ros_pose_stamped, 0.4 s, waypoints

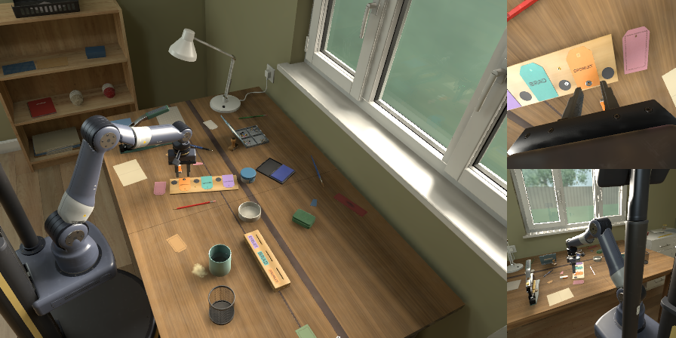R 555 74 797, -1 4 -100, -88 47 3, 34. Base. Camera -12 -1048 1929, 49 57 -66, 79 -61 5
pose: {position: {x: 0.5552, y: 0.0742, z: 0.7966}, orientation: {x: -0.514, y: 0.857, z: 0.020, w: 0.004}}
gripper: {position: 0.0345}
base: {forward: 0.0000, left: 0.0000, turn_left: 0.000}

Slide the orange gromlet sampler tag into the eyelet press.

pose: {position: {x: 0.5244, y: 0.0589, z: 0.7903}, orientation: {x: -0.527, y: 0.812, z: 0.196, w: 0.157}}
gripper: {position: 0.0654}
